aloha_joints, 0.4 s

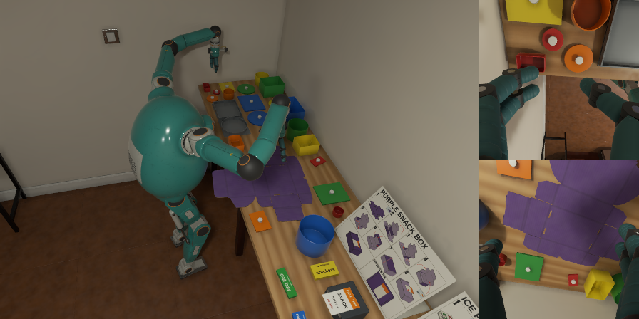R joints 106 109 -66 120 120 -106 -50, 302 -377 303, 0 0 -100, 0 100 0, 126, tips 0 -75 146, 12 74 147, -12 74 147. L joints 90 85 -71 67 99 -98 78, 491 527 202, -1 1 -100, -25 -97 -1, 46, tips 0 32 145, 12 -31 147, -12 -31 147. Torso joints 477. Base. Camera -411 -1179 1241, 40 60 -69, 86 -51 5
[1.563, 1.483, -1.238, 1.166, 1.726, -1.704, 1.369, 0.36, 0.000, 0.032, 0.145, 0.012, -0.031, 0.147, -0.012, -0.031, 0.147, 1.842, 1.900, -1.148, 2.090, 2.102, -1.845, -0.874, 1.00, 0.000, -0.075, 0.146, 0.012, 0.074, 0.147, -0.012, 0.074, 0.147, 0.477, 0.000, 0.000, 0.000]

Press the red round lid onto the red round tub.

[1.564, 1.487, -1.237, 1.176, 1.727, -1.703, 1.374, 0.36, 0.000, 0.033, 0.146, 0.012, -0.031, 0.147, -0.012, -0.031, 0.147, 1.842, 1.905, -1.148, 2.091, 2.103, -1.844, -0.877, 1.00, 0.000, -0.075, 0.146, 0.012, 0.074, 0.147, -0.012, 0.074, 0.147, 0.477, 0.027, 0.022, -0.013]
